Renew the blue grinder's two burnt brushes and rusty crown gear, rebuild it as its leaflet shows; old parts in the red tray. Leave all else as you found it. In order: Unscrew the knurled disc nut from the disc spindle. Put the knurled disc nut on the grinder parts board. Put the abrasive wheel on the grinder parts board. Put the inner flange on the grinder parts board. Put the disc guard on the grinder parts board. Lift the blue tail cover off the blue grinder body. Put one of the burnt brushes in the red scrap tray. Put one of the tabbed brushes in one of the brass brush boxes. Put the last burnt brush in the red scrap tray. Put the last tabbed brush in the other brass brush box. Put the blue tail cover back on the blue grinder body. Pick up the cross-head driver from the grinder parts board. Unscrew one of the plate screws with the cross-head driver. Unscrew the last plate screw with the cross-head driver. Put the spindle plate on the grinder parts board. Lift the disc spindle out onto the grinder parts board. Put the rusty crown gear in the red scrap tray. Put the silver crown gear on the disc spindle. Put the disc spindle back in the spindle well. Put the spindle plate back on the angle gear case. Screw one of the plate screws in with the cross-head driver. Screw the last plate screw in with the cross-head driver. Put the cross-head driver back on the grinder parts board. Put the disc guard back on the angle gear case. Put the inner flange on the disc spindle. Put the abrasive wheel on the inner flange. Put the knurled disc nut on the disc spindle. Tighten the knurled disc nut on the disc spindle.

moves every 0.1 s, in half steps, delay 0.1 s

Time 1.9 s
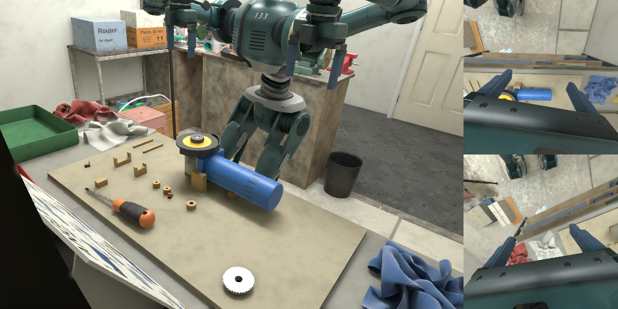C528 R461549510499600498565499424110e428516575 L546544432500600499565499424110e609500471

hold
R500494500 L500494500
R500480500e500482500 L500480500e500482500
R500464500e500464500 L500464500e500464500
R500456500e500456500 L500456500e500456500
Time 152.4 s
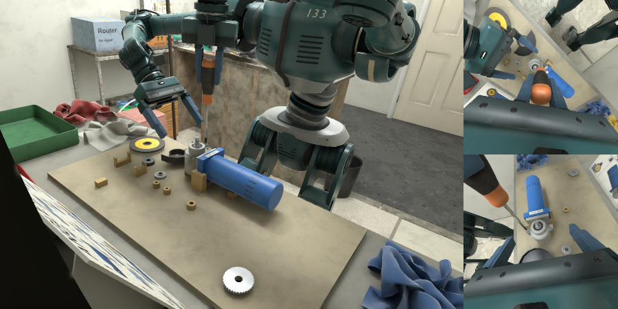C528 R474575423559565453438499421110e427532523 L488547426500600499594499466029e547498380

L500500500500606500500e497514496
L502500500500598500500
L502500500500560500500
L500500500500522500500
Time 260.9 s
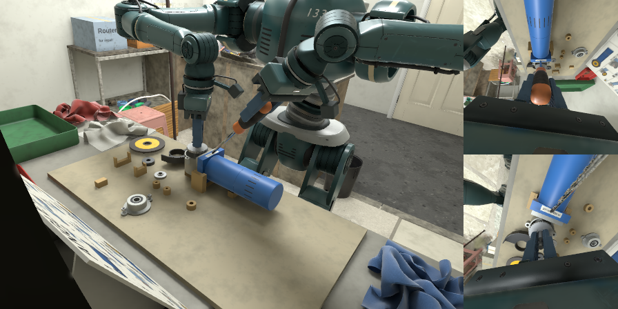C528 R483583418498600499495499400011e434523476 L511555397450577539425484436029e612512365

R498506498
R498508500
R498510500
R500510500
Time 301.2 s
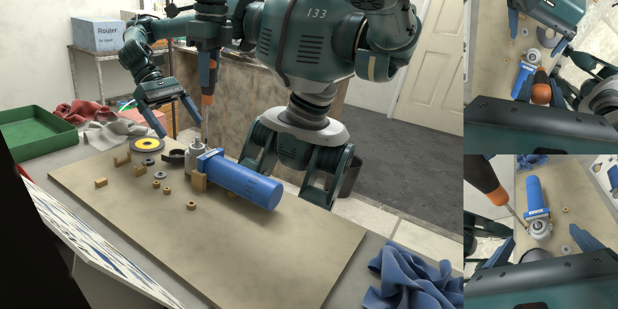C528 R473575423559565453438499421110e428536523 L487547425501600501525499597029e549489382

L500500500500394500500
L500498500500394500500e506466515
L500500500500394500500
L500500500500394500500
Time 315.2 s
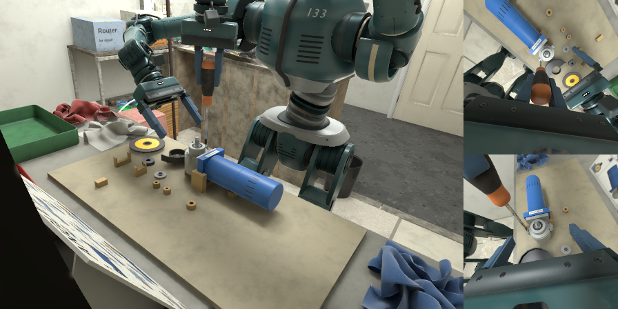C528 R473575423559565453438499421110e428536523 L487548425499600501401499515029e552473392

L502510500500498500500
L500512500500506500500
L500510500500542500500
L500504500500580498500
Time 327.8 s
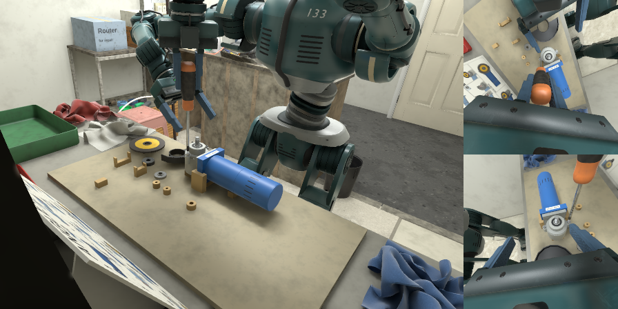C528 R481575432559565452438499422110e429533531 L478547413501600499595499531029e547491383

L500500500500394500500e502474514
L498500500500394500500
L500498500500394500500
L500498500500394500500
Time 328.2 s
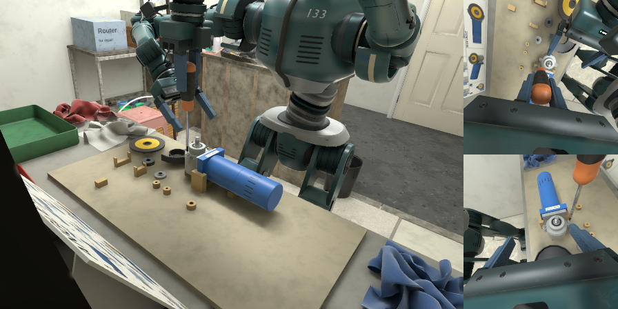C528 R481575432559565452438499422110e429533531 L477547413501600501535499594029e548485386

L500498500498394500500
L500500500498394500500e503470520
L500500500500396500500
L500500500500396500500
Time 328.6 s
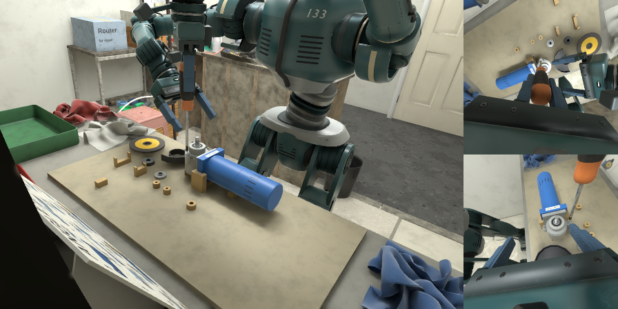C528 R481575432559565452438499422110e429533531 L477547412501600501456500590029e548480390

L500500500500394500500
L500498500500394500500
L500498500500402500500
L500500498500440500500
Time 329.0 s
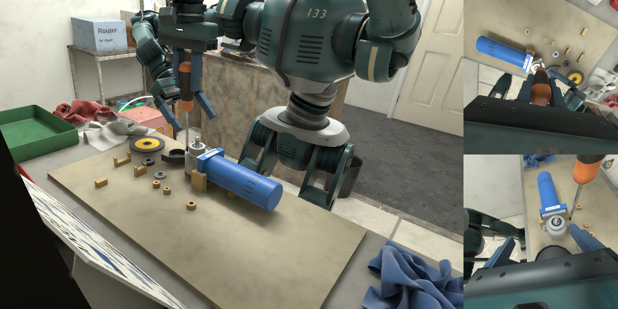C528 R481575432559565452438499422110e429533531 L477547412500600501405499532029e548475394

L500500498500478500500
hold
hold
L502500502
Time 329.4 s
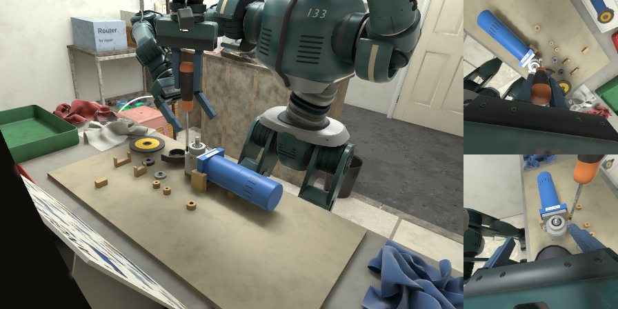C528 R481575432559565452438499422110e429533531 L477547412500600501401499514029e548474395

L503500504e501492506
hold
hold
hold
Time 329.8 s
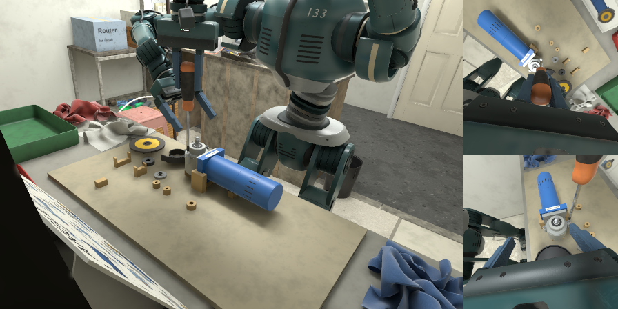C528 R481575432559565452438499422110e429533531 L478547412500600501401499514029e548473396

L500502500
L500506502
L500510502
L500512502500508500500
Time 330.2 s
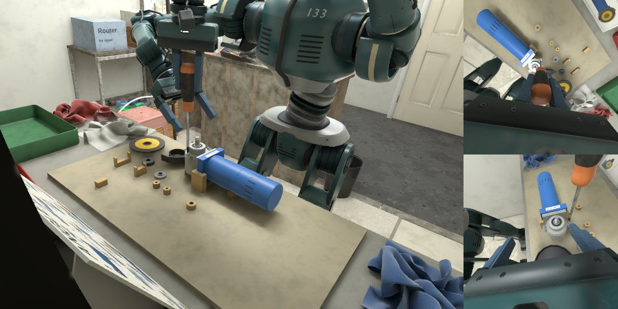C528 R481575432559565452438499422110e429533531 L478548413500600501401499515029e548473396

L500508502500544500500
L500504502500584500500
L500504500502602500500
L500504500502606498500
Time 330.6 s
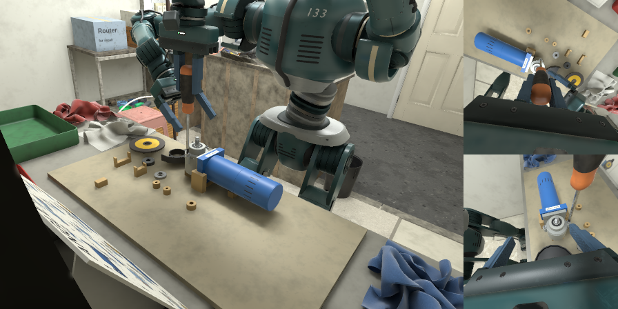C528 R481575432559565452438499422110e429533531 L478549413500600500422500562029e548477392

L500506500502606500500
L502506500502606500500
L502506500502608500500e499526482
L500506500502608498500
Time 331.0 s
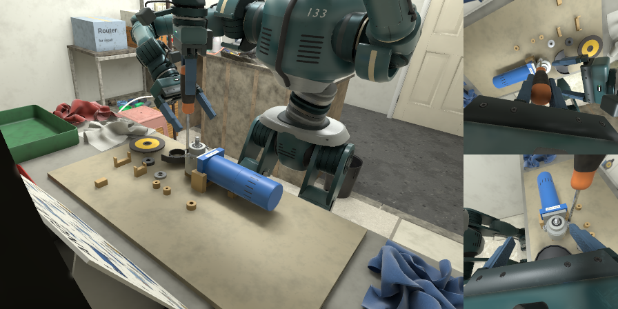C528 R481575432559566452438499422110e429533531 L478549413501600500490500599029e548483388

L500506500502608498500
L502506500502606498500
L502506498504606499500
L502506498504608497500e498524486
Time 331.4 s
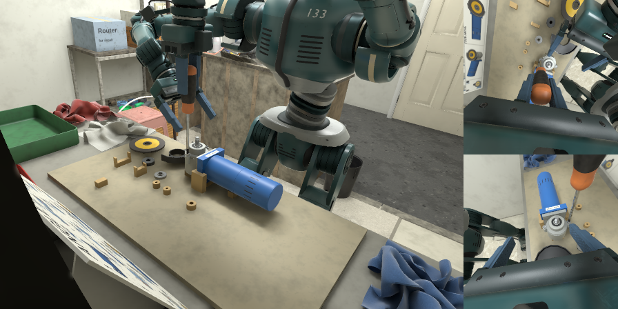C528 R481575432559565452438499422110e429533531 L478549413501600499565500576029e547489384

L500506500502608498500
L500506502502606498500
L500506500502606498500
L502506500502606498500
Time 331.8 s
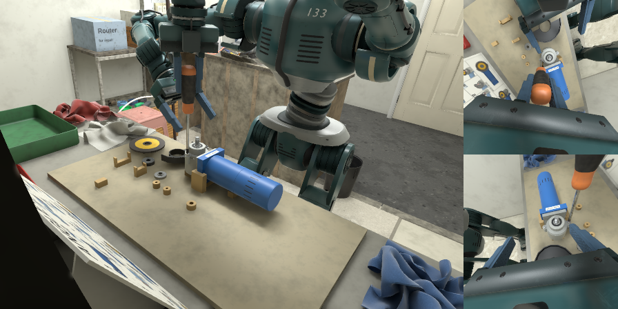C528 R481575432559566452438499422110e429533531 L478549413501600498600499506029e546493383

L502506500502608500500
L502506500502608498500e499518494
L500506500502606498500
L500506500502606498500
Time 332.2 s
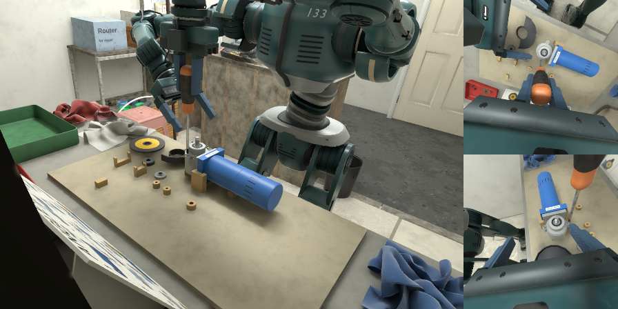C528 R481575432559565452438499422110e429533531 L478549413499600498574499433029e546497381

L502506500502606498500
L502506500502606498500
L502504500502608498500
L502504500502600498500e498510498
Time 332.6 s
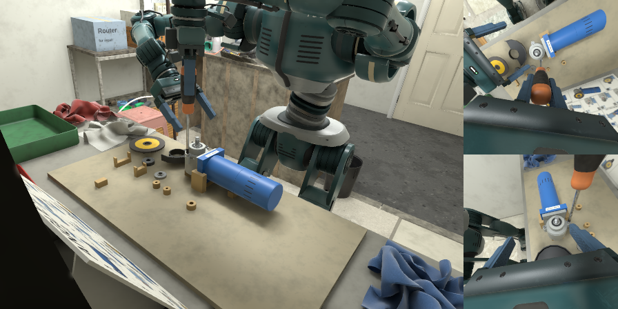C528 R481575432559565452438499422110e429533531 L478549413499600499503499400029e545501380

L502504500500562498500
L502504500500522498500
hold
hold
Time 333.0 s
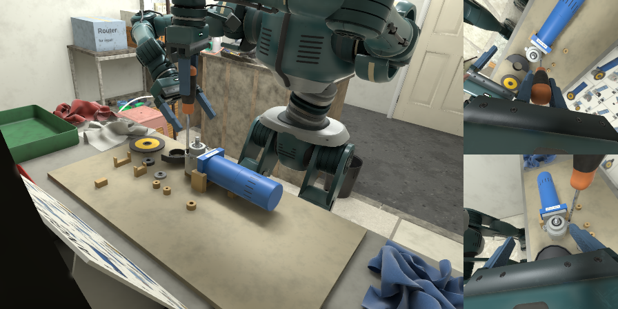C528 R481575432559565452438499422110e429533531 L478549413498600499475499403029e545501380

L502494498
L502486498500494498500
L502486500500456498500
L500494502500416500500
L498500500500398500500
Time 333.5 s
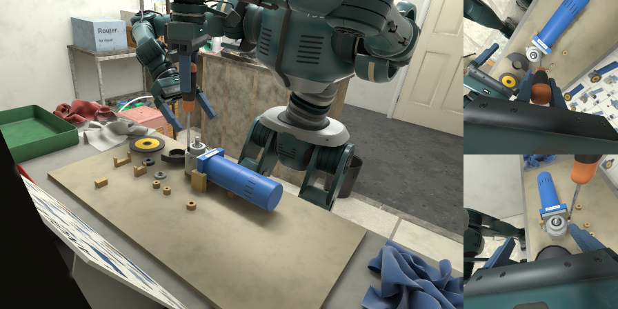C528 R481575432559565452438499422110e429533531 L478547413499600499498499400029e545499381

L500500500500394500500
L500500500500394502500
L500500500500394502500e505480503
L500500500500394500500
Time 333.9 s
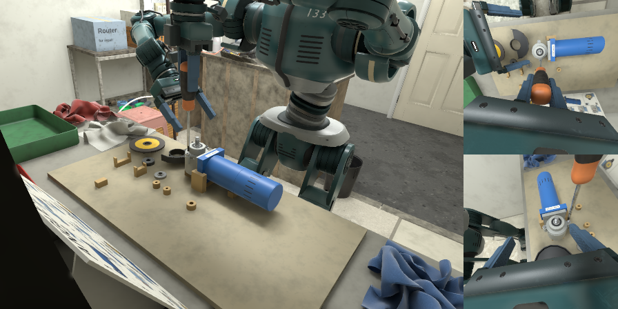C528 R481575432559565452438499422110e429533531 L478547413500600499570499429029e546496381

L500500500500396500500
L498500500500394500500
L500498500500394500500e503476510
L500498502500394500500
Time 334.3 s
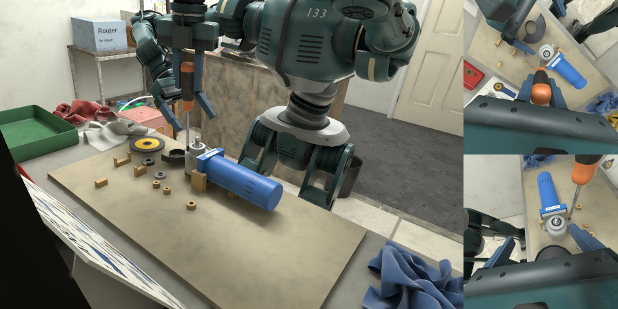C528 R481575432559566452438499422110e429533531 L478547413501600499600499501029e547492383

L500498502500394500500
L500500500500394500500
L500500500500394500500
L500500500500394500500e504474514
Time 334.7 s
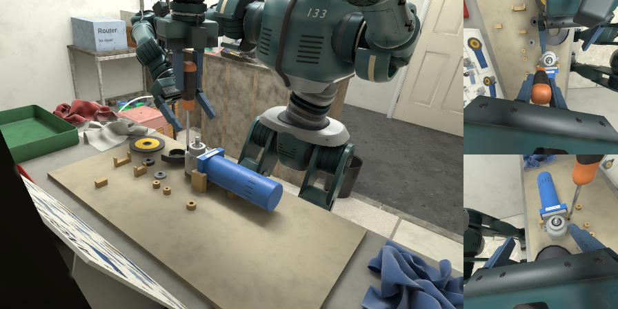C528 R481575432559565452438499422110e429533531 L478547413502600500569499573029e547488385

L500500500498394500500
L500500500498394500500
L500500500500396500500
L500500500500394500500
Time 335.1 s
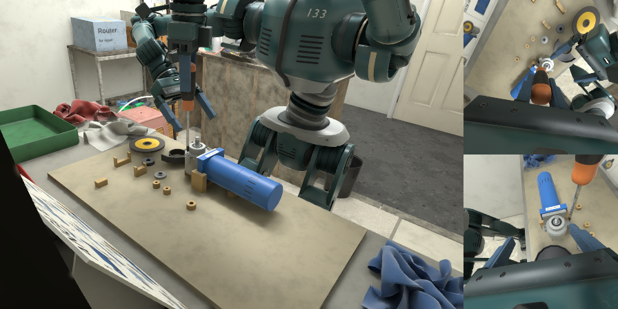C528 R481575432559565452438499422110e429533531 L477547413501600501495499600029e548482388

L500498502500394500500e503470522
L500498502500394500500
L500500500498394500500
L500500500498394500500
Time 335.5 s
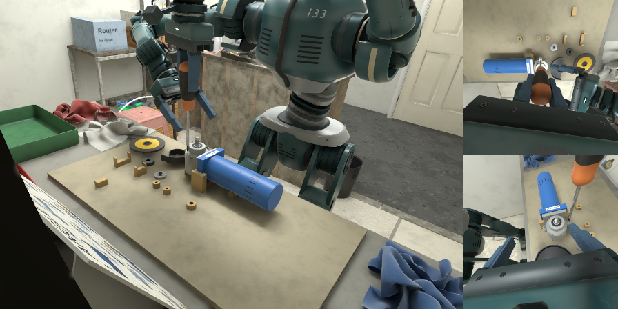C528 R481575432559565452438499422110e429533531 L478547413500600501425499566029e548476393

L502500500500402500500
L502498500500440500500
L500498500500480500500
L498500500500496500500
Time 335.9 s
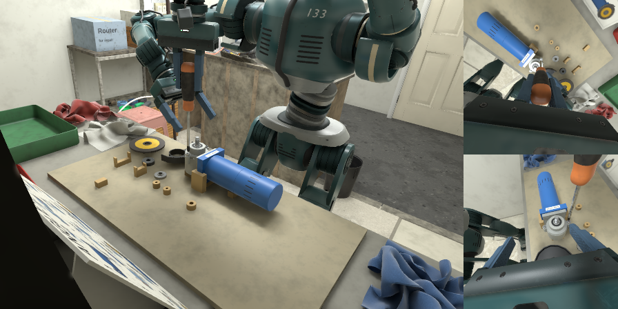C528 R481575432559565452438499422110e429533531 L478547413500600501401500515029e548473396

L500500500
hold
hold
hold
L498502500
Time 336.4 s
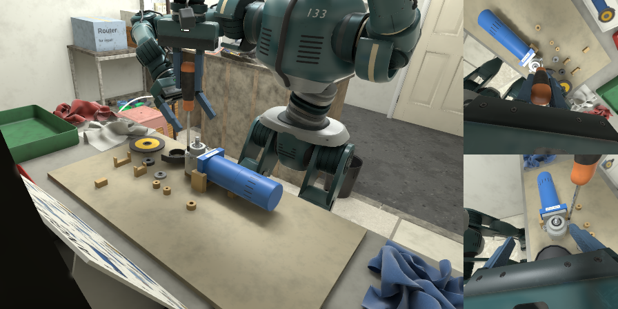C528 R481575432559565452438499422110e429533531 L478547413500600501401500514029e548473396

L498506500
L500510498
L500512498500508500500
L500508498500544500500
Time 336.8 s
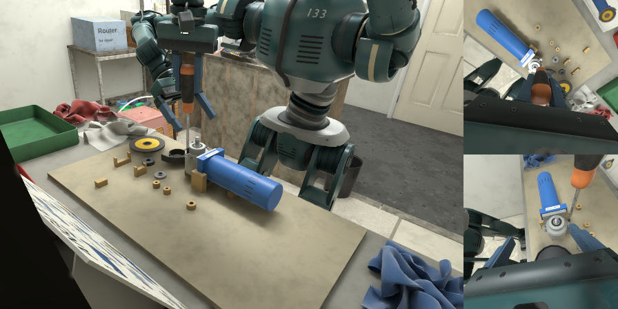C528 R481575432559565452438499422110e429533531 L478549413500600501401499515029e548474396

L500504500500584500500
L500504500500602500500e501522478
L502504500502606500500
L502504500502608500500
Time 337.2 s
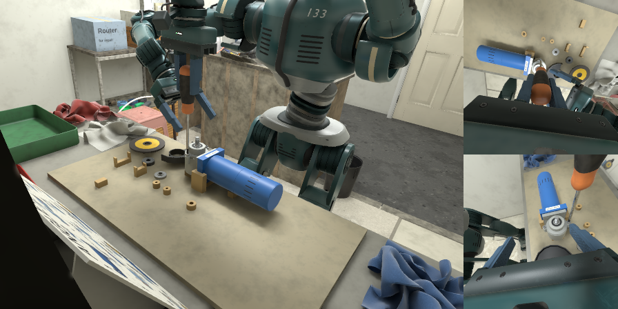C528 R481575432559565452438499422110e429533531 L477549413500600501435500576029e548479391

L500504500500608500500
L500506498500606500500
L500506498502606500500
L500504498502608500500e498524486
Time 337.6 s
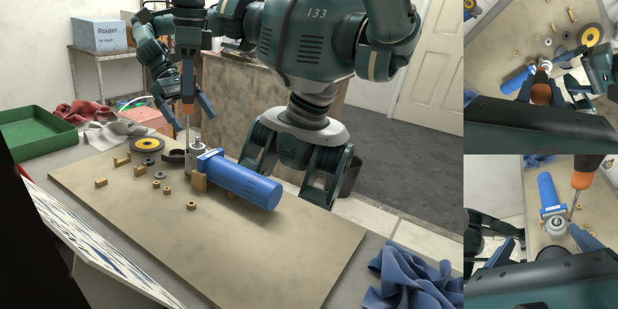C528 R481575432559565452438499422110e429533531 L477549413501600500510500599029e548485386

L500504500500608500500
L500504500500606500500
L500506500500606500500
L500506498502606498500
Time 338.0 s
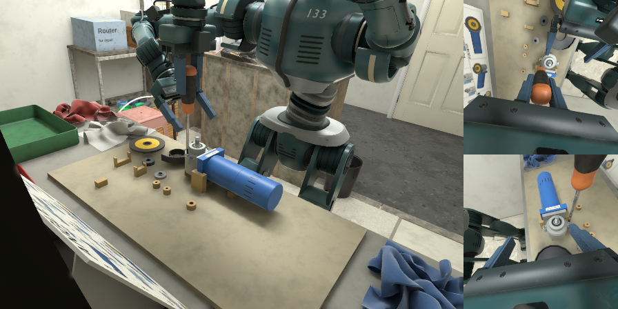C528 R481575432559565452438499422110e429533531 L478549413501600499578500562029e547490384

L498506498502608498500e495524491
L500506498502608500500
L500506500500608500500
L500506500500606500500
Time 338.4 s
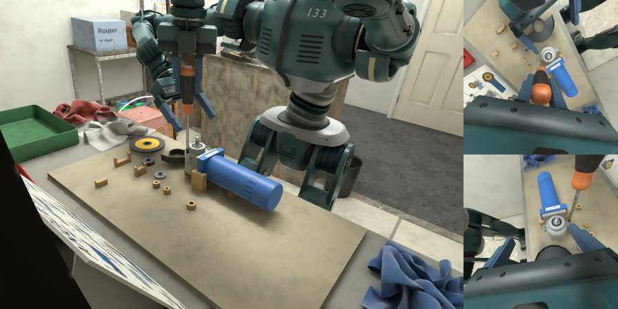C528 R481575432559566452438499422110e429533531 L478549413500600499599499486029e546494382

L500506500500606500500
L500506500500608500500e497514496
L500506500500608500500
L498506500500606498500
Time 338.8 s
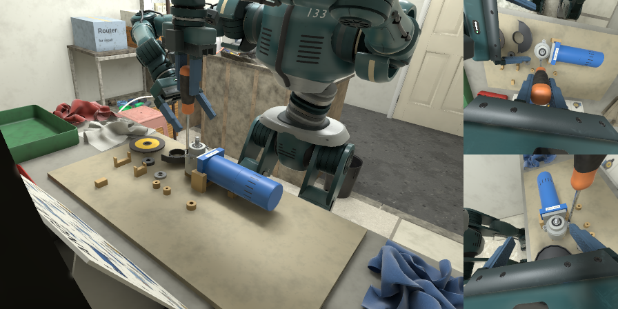C528 R481575432559566452438499422110e429533531 L478549413499600498559499419029e546498381

L498506500500606498500
L500506500502608500500
L500506500502600500500
L500506500500562500500
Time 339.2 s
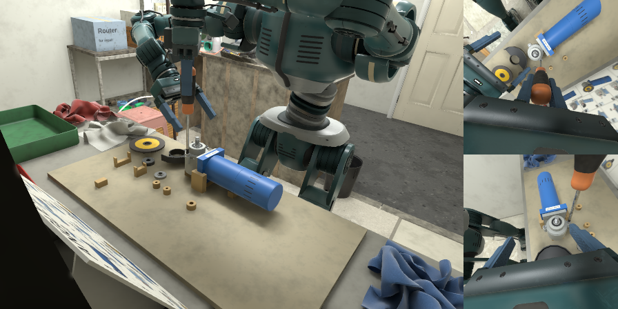C528 R481575432559566452438499422110e429533531 L478549413499600499485499401029e545501380

hold
L500506500500504500500
hold
L500504500
L498496500
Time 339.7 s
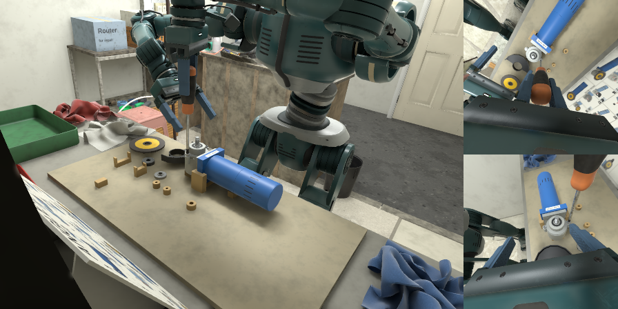C528 R481575432559566452438499422110e429533531 L478549413499600499475499403029e545502380

L498488500500494500500
L500488500500456500500e503482504
L502494500500416500500e505480503
L502498498500398500500
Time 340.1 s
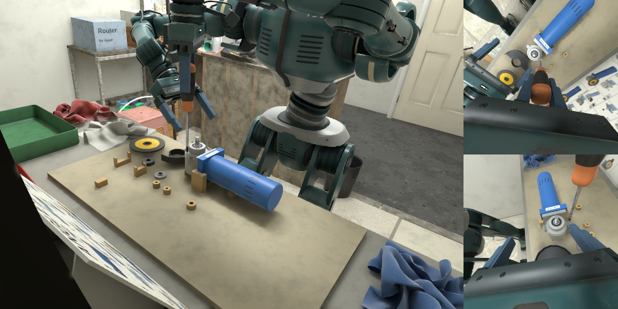C528 R481575432559565452438499422110e429533531 L478547413499600499508499400029e545499381

L500500498500394500500
L500500500500394500500
L500500500500394500500
L500498500500396502500e505478505
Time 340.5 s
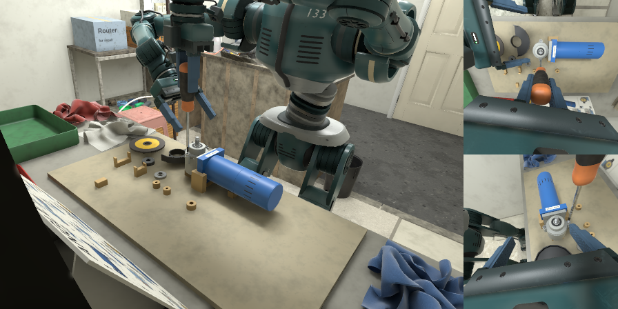C528 R481575432559565452438499422110e429533531 L478547413500600498577499436029e546496382

L500500500500394502500
L500498500500394500500
L502500500500394500500
L500500500500394500500
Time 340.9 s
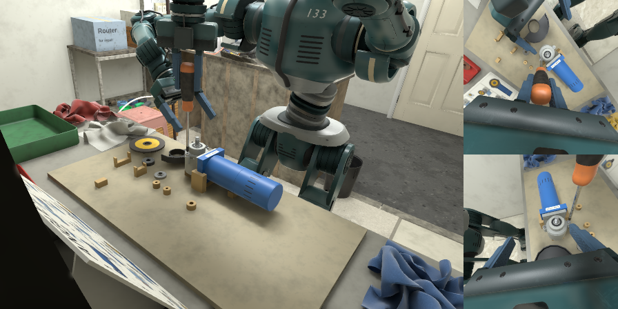C528 R481575432559565452438499422110e429533531 L478547413501600499599499511029e547492383

L500500500500394500500e503476510
L500498502500394500500
L500498502500394500500
L500500502500394500500
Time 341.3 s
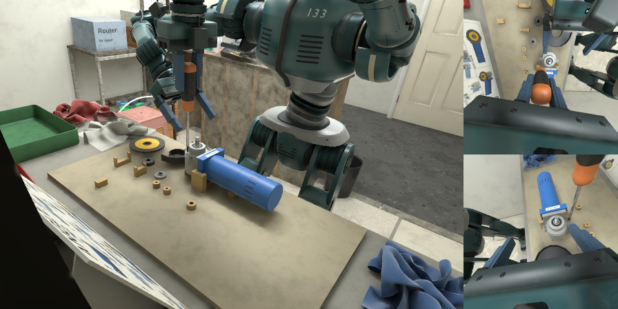C528 R481575432559565452438499422110e429533531 L477547413501600500561499579029e547487385

L500500500500394500500e504472516
L500500500498394500500
L500500500498396500500
L500500500500396500500
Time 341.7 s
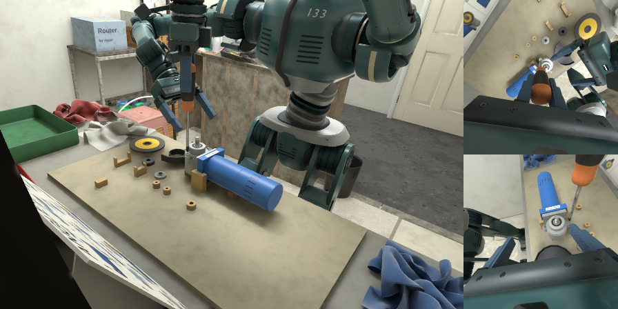C528 R481575432559565452438499422110e429533531 L477547413501600500486500599029e548482389

L500500500500394500500
L500498500500394500500
L500498500500394500500e504470524
L500498498500394500500
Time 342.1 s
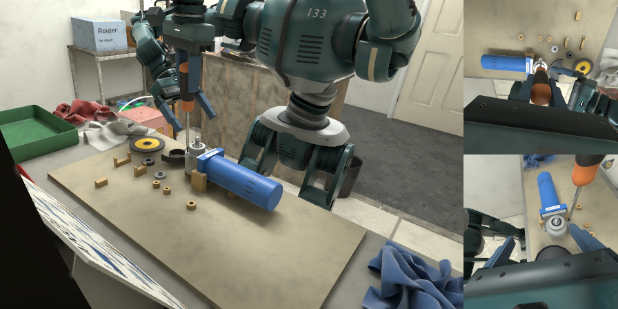C528 R481575432559565452438499422110e429533531 L477547413500600501419499559029e548476393

L500500498498402500500
L500500500498438500500
L500500500500478500500
hold
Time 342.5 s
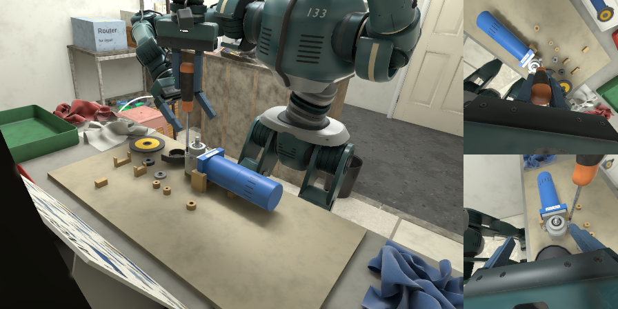C528 R481575432559565452438499422110e429533531 L477547413499600501401499515029e548473396

hold
L502502502
L502504502
L502508500
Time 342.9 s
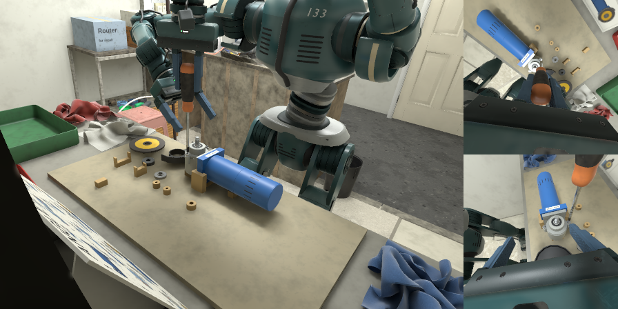C528 R481575432559565452438499422110e429533531 L478548413500600501401499515029e548473396

L500512500500506500500
L500508502500544500500
L500504502500584498500
L500504500502604498500
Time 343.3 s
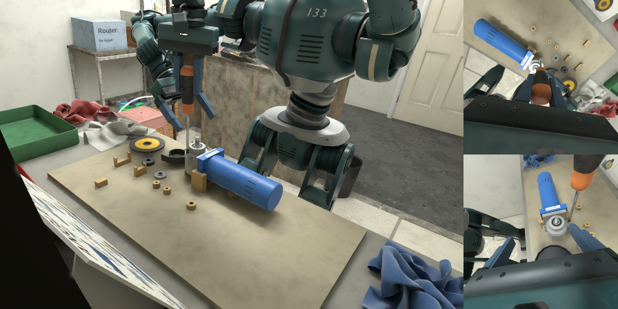C528 R481575432559565452438499422110e429533531 L478549413500600500411500545029e548476394

L502504498502606500500
L502504500502606500500e501526478
L502504500500608500500
L502506500500608498500
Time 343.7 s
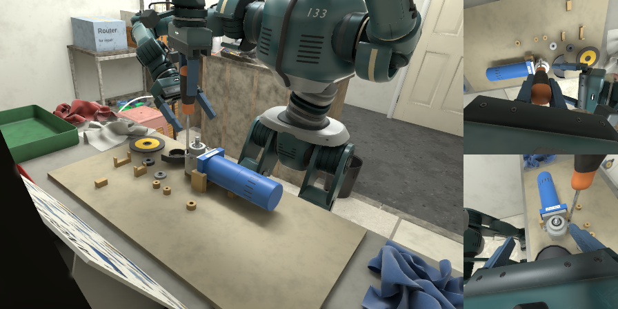C528 R481575432559565452438499422110e429533531 L478549413500600500470500596029e548481389

L502506500502608498500
L500504498502606498500
L500504500502606498500e496522488
L500504500500606500500
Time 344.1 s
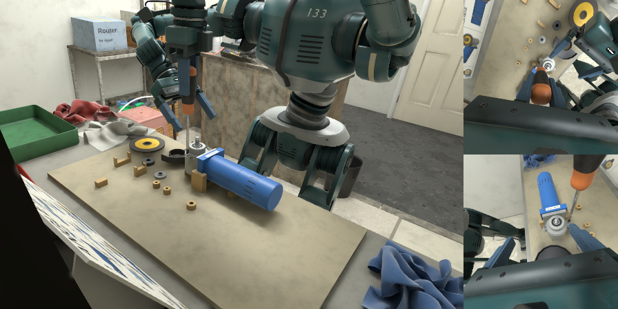C528 R481575432559566452438499422110e429533531 L478549413501600500548500588029e547487385

L502504500500608500500
L500504500502608498500
L500506500502608498500
L500506500500608498500
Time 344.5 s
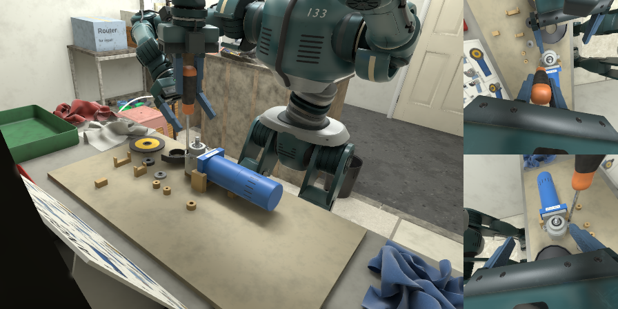C528 R481575432559566452438499422110e429533531 L478549413501600499597500526029e547492383

L502504500500608498500e497518494
L502504500502606498500
L502504500502606498500
L502504500500608498500
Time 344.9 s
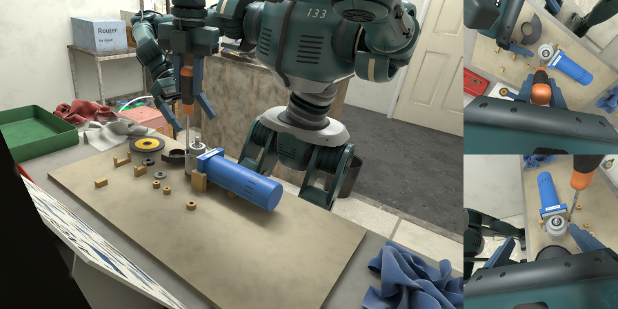C528 R481575432559565452438499422110e429533531 L478549413500600498586500449029e546496381

L500506500500608498500
L500504500500608498500e497514496
L500504498502606498500
L502504498500608498500
